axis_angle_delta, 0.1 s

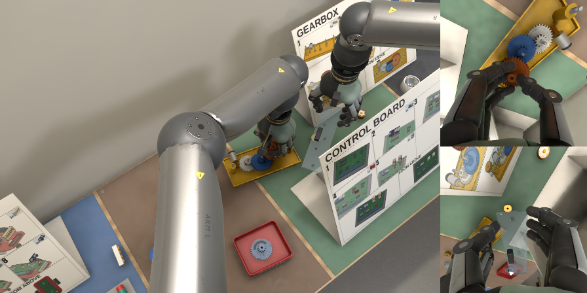R 598 -195 137, -3 -3 -100, -62 -78 4, 42, tips 0 -31 145, 23 29 146, 0 29 146, -23 29 146. L 581 -38 67, 0 0 -100, 71 70 0, 11, tips 0 13 145, 23 -6 145, 0 -16 148, -23 -3 144. Base. Camera 157 172 961, 45 -7 -89, -25 -97 -5

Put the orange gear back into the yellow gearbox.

right position: 0.0 0.0 0.0; rotation: -0.76 0.64 -0.05 0.1; gripper: 2.8; thumb: 0.0 2.1 -0.5; index: 0.0 -1.1 -0.3; middle: 0.0 -1.3 -0.3; ring: 0.0 -1.2 -0.2
left position: 0.0 0.0 0.0; gripper: 0.0; thumb: 0.0 -0.6 -0.2; index: 0.0 0.0 0.0; middle: 0.0 1.3 -0.5; ring: 0.0 0.0 0.0
base: 0.0 0.0 0.0
